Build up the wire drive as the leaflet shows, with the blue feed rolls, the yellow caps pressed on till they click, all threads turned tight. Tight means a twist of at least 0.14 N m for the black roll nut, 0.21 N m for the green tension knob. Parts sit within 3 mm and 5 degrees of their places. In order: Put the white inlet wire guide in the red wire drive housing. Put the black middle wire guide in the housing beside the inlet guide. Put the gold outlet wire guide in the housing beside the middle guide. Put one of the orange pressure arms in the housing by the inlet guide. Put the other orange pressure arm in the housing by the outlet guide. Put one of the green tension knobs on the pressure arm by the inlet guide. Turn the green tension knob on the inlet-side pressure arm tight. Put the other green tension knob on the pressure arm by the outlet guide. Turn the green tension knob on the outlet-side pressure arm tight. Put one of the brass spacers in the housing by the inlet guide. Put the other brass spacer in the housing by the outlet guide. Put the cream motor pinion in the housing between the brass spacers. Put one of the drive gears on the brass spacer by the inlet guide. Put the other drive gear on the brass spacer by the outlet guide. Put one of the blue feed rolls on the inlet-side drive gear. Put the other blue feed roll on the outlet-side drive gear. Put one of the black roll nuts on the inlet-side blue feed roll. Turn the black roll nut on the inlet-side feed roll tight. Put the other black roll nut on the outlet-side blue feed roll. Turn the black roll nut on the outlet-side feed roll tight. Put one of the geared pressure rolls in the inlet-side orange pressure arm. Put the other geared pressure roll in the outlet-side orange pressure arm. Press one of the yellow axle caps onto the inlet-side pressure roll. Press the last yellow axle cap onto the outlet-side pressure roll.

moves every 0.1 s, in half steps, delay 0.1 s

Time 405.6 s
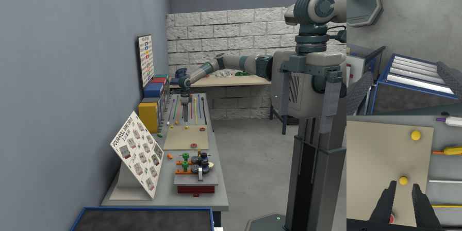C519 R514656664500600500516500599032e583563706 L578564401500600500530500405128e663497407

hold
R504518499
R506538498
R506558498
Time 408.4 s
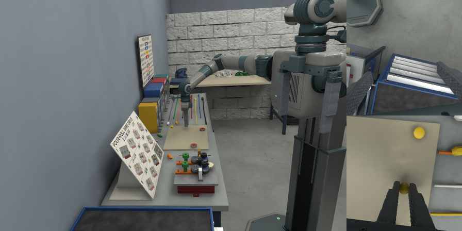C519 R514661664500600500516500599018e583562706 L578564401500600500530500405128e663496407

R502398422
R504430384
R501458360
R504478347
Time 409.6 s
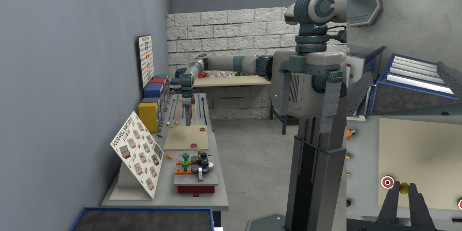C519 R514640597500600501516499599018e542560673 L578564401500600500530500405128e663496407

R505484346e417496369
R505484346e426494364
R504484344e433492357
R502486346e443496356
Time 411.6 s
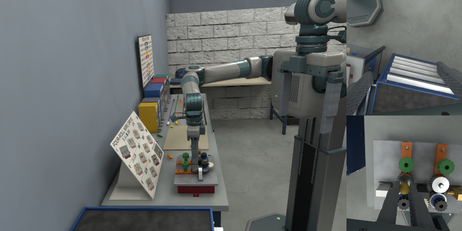C519 R516641493500600500516500599018e524563578 L578564400500600500530500405128e663496407

hold
hold
hold
hold
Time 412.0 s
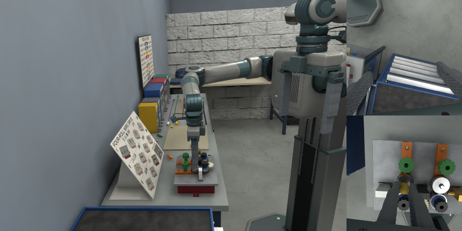C519 R515641493500600500516500599018e524564578 L578564400500600500530500405128e663496407

hold
R502498506
R501498507
hold
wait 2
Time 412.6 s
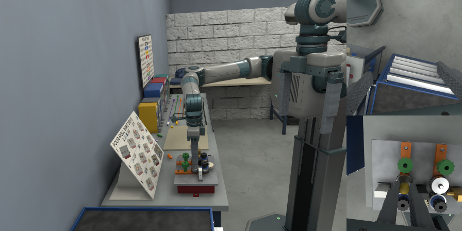C519 R515641494500600500516500599018e524564578 L578564400500600500530500405128e663496407

hold
R503502503
R504506502
R504510502
R503512500
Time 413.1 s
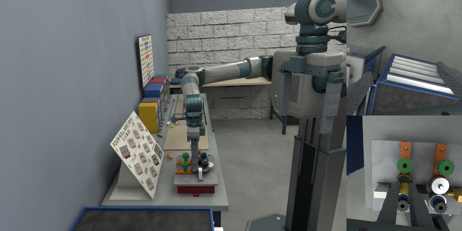C519 R516642494500600500516500599018e524564578 L578564400500600500530500405128e663496407

R501512502
R501512502
R503512503
R503512503
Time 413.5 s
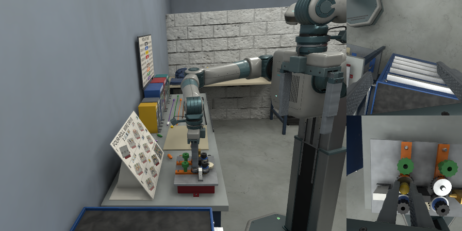C519 R516645494500600500516500599018e524566578 L578564400500600500530500405128e663496407

R503512503
R503512503
R503514503
R503518503
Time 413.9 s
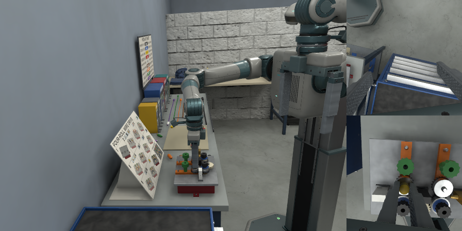C519 R516646494500600500516500599018e524566578 L578564400500600500530500405128e663496407

R503522503
hold
hold
R501500502
hold
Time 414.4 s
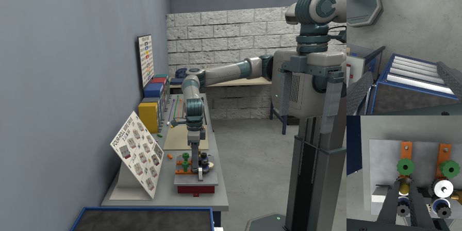C519 R516646494500600500516500599018e524567578 L578564400500600500530500405128e663496407

hold
hold
hold
hold
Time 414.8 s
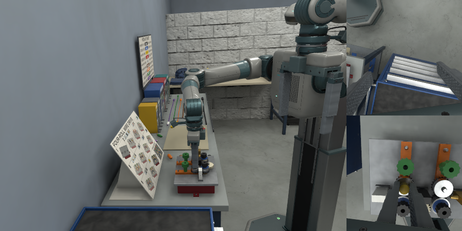C519 R516646494500600500516500599018e524567578 L578564400500600500530500405128e663496407

R503496503
R503492503
hold
hold
hold
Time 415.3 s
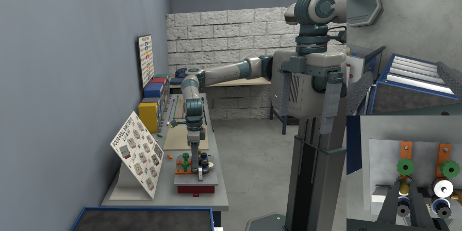C519 R516646494500600500516500599018e524566578 L578564400500600500530500405128e663496407

R503496503
hold
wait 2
R503496503500500500510
R503496503500500500507
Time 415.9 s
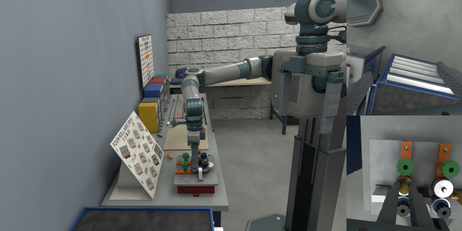C519 R516646494500600500516500599018e524566578 L578564400500600500530500405128e663496407

hold
hold
hold
hold
hold
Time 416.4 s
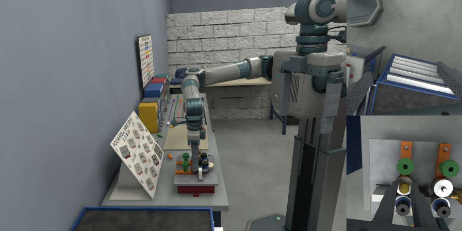C519 R516646494500600500516500599025e524566578 L578564400500600500530500405128e663496407

R503474503
R501448507
R496426535500506500500
R490426569500514500500
R484452611500524500500
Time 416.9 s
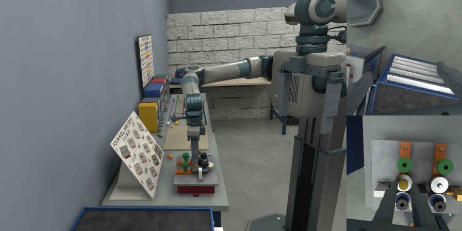C519 R515638496500600500518500598025e523561583 L578564400500600500530500405128e663496407

R480480640500530500500
R477504659500534500500
R476512663499536498506
R477516661500538497500
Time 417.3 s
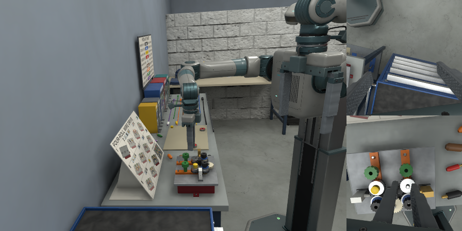C519 R512634519499600500535501594025e520559608 L578564400500600500530500405128e663496407

R477516661502540499500
R479516663502540499500e520504641
R477514664502540499500
R477514664502540499500
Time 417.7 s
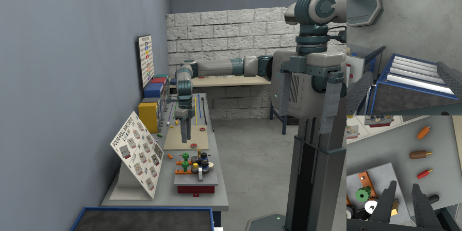C519 R507637546500600500555501583031e523560633 L578564400500600500530500405128e663496407

R477514664502540499500
R477514661500540500500
R477514661500540500500
R477514661500540500500e563502617
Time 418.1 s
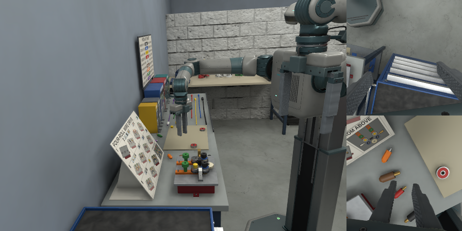C519 R503640574500600499573501568031e532562657 L578564400500600500530500405128e663496407

R477514661502540499500e565498607
R477514661502540499500
R477514661502540499500
R476514663501540502500
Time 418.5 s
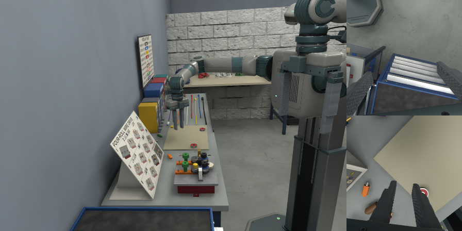C519 R499642601500600499587500549031e544562676 L578564400500600500530500405128e663496407

R477514661501540502500
R477514661501542502500
R477512661500542500500e563500559
R476512660500540500500e558498550
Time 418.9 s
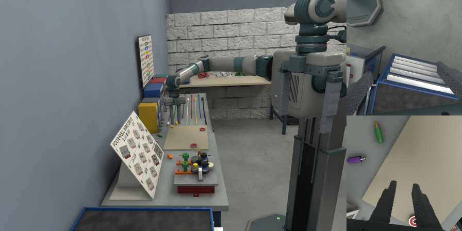C519 R495645628500600499597500526031e556563689 L578564401500600500530500405128e663496407

R477516659501538502500e547498539
R478522650503532500500
R482530639503522500500
R484534616501512502500
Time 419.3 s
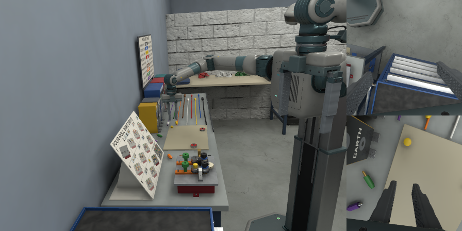C519 R490648655500600499600500505031e564563695 L578564401500600500530500405128e663496407

R487536593
R492528565
R495520541
R498510523
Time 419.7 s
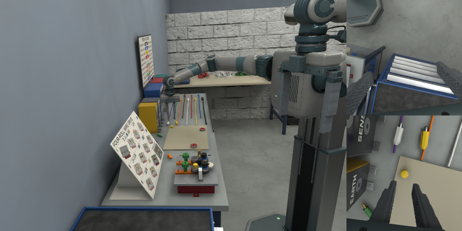C519 R488654670500600499600500502031e566564696 L578563401500600500530500405128e663496407

hold
hold
hold
hold
hold
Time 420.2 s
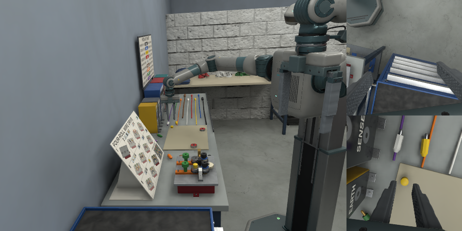C519 R488656672500600500600500502031e566565696 L578564401500600500530500405128e663496407

hold
R503498495
hold
R503498495
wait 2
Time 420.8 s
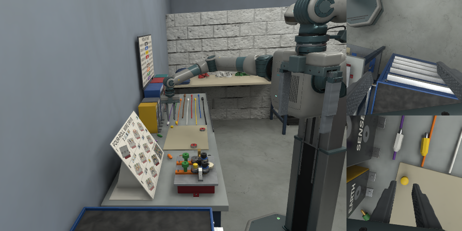C519 R488656672500600500600500502031e566565696 L578564401500600500530500405128e663496407

hold
R503518497
R503540497
R503558497
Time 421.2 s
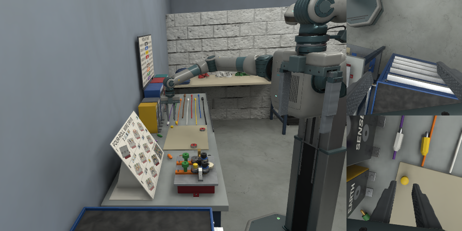C519 R488658671500600500600500502031e566565696 L578564401500600500530500405128e663496407

R502562499
R503554500
R503542500
hold
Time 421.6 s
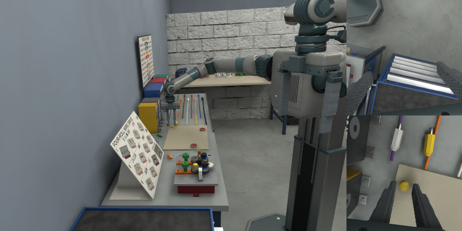C519 R488668671500600500600500502031e564569694 L578564401500600500530500405128e663496407

R503508500
hold
hold
R502498499500500500468
hold
